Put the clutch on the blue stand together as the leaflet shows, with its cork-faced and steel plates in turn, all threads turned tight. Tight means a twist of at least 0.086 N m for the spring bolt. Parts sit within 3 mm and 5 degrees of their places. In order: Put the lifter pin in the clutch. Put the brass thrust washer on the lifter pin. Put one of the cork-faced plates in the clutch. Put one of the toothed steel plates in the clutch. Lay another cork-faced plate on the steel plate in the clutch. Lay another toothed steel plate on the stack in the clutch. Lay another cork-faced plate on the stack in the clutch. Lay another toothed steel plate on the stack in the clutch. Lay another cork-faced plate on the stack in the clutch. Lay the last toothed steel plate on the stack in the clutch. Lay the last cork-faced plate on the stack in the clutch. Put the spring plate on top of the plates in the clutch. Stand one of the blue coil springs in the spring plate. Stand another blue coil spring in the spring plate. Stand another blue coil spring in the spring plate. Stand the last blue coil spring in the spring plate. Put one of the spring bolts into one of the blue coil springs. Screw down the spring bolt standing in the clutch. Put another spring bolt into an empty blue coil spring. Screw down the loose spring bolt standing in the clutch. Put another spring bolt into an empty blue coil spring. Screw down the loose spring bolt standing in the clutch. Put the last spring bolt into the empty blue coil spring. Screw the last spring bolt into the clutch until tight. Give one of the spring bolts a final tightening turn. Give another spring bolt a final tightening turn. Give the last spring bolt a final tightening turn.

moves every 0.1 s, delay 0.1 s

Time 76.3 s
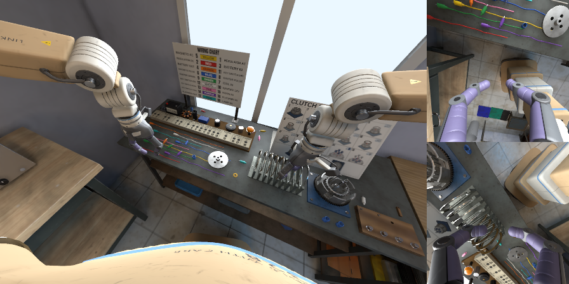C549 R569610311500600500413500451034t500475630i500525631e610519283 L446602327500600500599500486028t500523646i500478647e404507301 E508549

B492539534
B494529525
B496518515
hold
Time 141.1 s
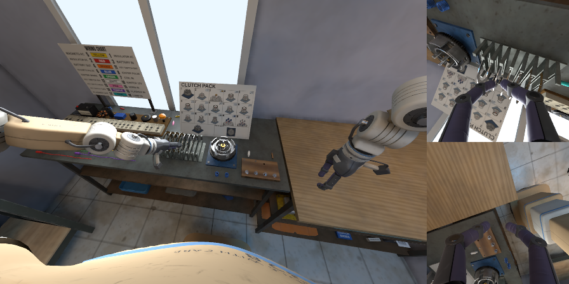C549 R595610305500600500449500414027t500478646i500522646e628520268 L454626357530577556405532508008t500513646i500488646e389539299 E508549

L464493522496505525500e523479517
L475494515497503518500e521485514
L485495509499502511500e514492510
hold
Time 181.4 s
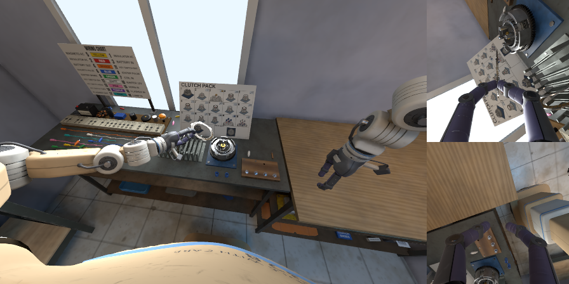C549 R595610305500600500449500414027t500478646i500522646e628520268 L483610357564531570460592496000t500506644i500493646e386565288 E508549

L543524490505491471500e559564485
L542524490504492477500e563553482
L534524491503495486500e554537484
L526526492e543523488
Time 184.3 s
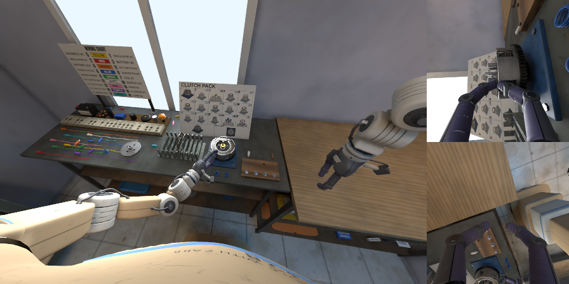C549 R595610305500600500449500414027t500478646i500522646e627520268 L506637353560505580498600496000t500506644i500493646e425599276 E508549

Lt500503500i500498500
L499499499
Li500500499
L498499498
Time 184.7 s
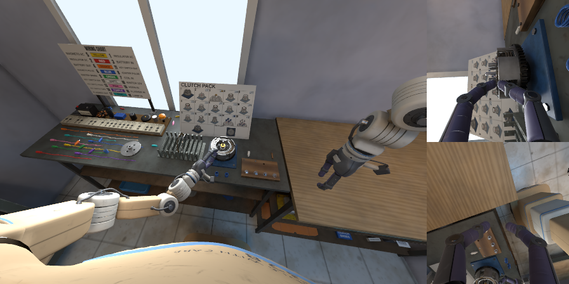C549 R595610306500600500449500414027t500478646i500522646e627520268 L505637353560505580498600496001t500508644i500490646e425599277 E508549

L497499496
L494499493t500502501
L489498487t500502501
L484497482500501502500t500501500
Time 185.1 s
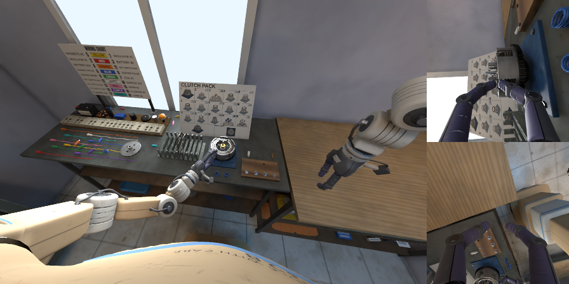C549 R595610305500600500449500414027t500478646i500522646e627520268 L504637350560505580498600495002t500509645i500490646e421600275 E508549

L482494485500503510500i500499500
L479490492499505520500t500501501i500498501e459476518
L476484498498508531500t500502501e452460530
L472481501498510540500e453448533
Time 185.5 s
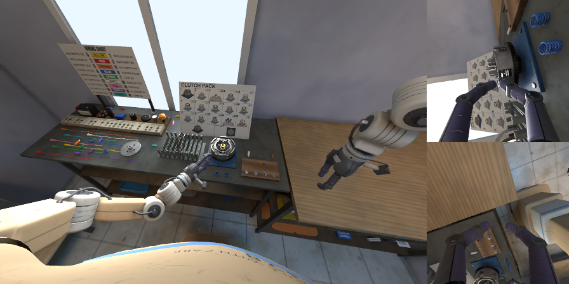C549 R595610306500600500449500414027t500478646i500522646e628520269 L496635346561520576476597494005t500511645i500489646e404590281 E508549

L471481502497512545500
L470481505497513547500
L468484511498512545500e493443536
L464487519498510542500e509449536
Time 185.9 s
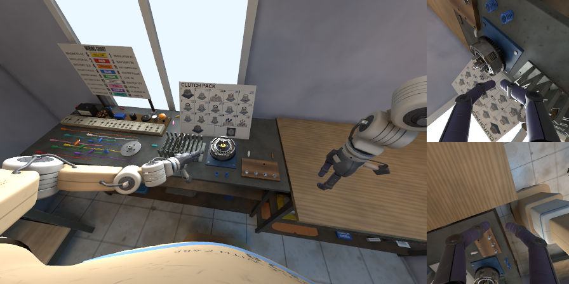C549 R595610305500600500449500414027t500478646i500522646e628520268 L484629347548558566423563501007t500512646i500488647e394567294 E508549

L463490524498508538500e521460532
L465492526497507535500e529469529
L471494523497506530500e531477524
L479495516498504523500
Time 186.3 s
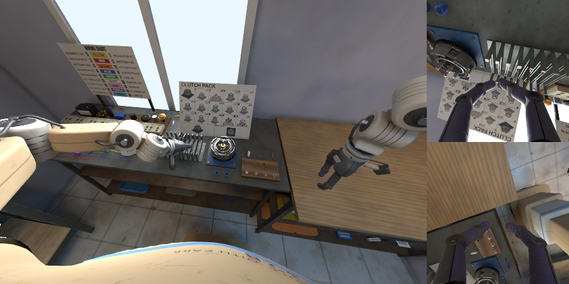C549 R595610305500600500449500414027t500478646i500522646e628520268 L468626356520577560402516511007t500512646i500488647e402553305 E508549

L488497509498502514500
L495498504499500506500
hold
hold
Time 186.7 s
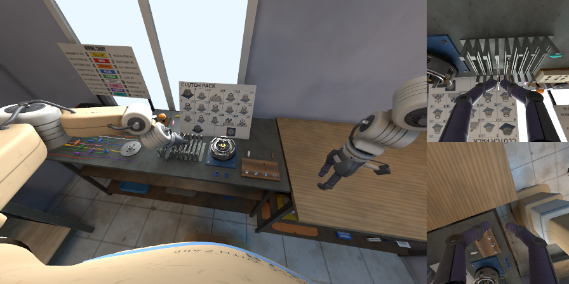C549 R595610305500600500449500414027t500478646i500522646e628520268 L464625359509581558401500514007t500512646i500488647e406551307 E508549

hold
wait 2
L500499498
hold
hold
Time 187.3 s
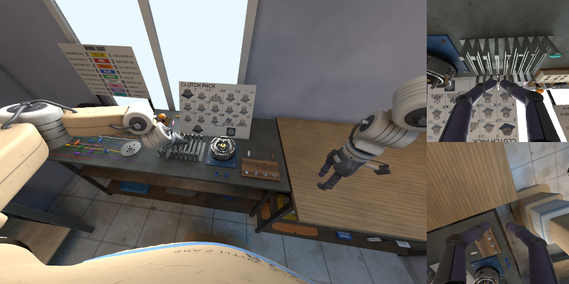C549 R595610305500600500449500414027t500478646i500522646e628520268 L464626359508581558401500514007t500512646i500488647e406552307 E508549

L500500500
L500504503
L501508505
L501510506
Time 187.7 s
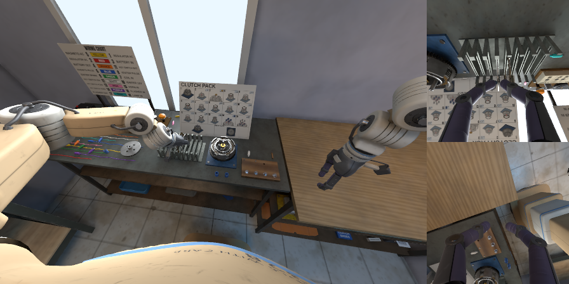C549 R595610305500600500449500414027t500478646i500522646e628520268 L464628361508581558401500514007t500512646i500488647e407553307 E508549

L500510506t500496500i500505500
L500505503
Lt500496500i500505500
L499499499t500496500i500505500
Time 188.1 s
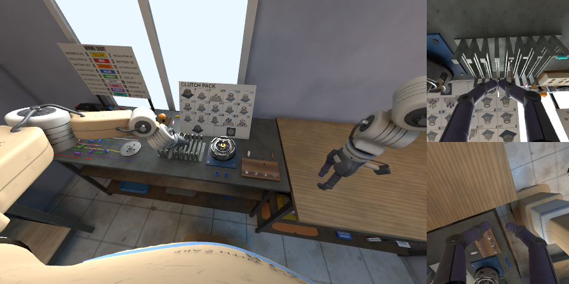C549 R595610305500600500449500414027t500478646i500522646e628520268 L465631363508581558401500514000t500509646i500492647e408554307 E508549

L499499499t500495498i500509496
Lt500484491i500525485
Lt500474483i500538471
Lt500472481i500539469
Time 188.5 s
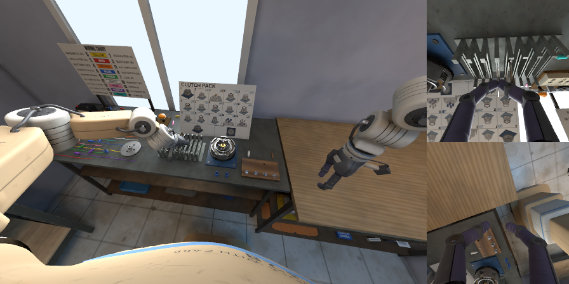C549 R595610305500600500449500414027t500478646i500522646e628520268 L464631363508581558401500514000t500506645i500494646e408554307 E508549

Li500540469
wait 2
L499494499
L499491499
L499489499
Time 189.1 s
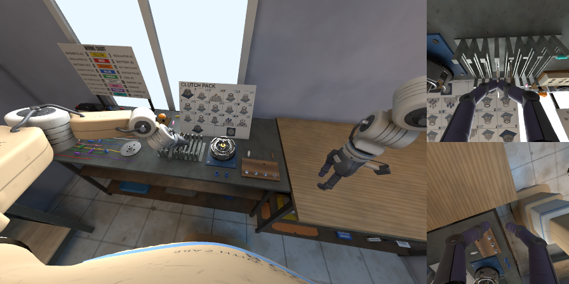C549 R595610305500600500449500414027t500478646i500522646e628520268 L464630363508581558401500514000t500506645i500495646e407554307 E508549

L500487499
L500480498
L500471498500499498500
L499461497500498494500
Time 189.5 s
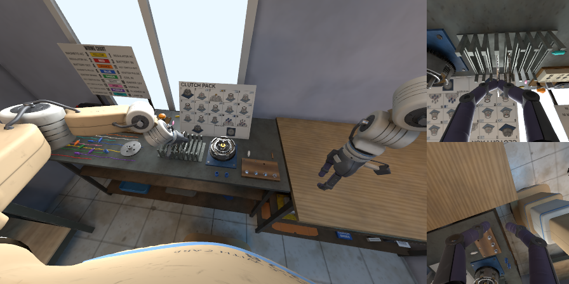C549 R595610305500600500449500414027t500478646i500522646e628520268 L464623363509581558401501514000t500506645i500495646e407550308 E508549

L500457495501498488500e481479495
L506467494501496480500e474493488
L514484493501494473500e470511482
L519498493502494470500e470525477
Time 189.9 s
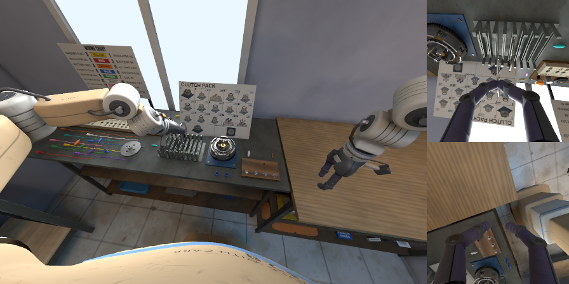C549 R595610305500600500449500414027t500478646i500522646e628520268 L467609361523577560403522509000t500506644i500495646e396547303 E508549

L523504493503494468500e475531475
L524506493503494467500e481535474
L525508492503493466500e491539476
L527509492503493465500
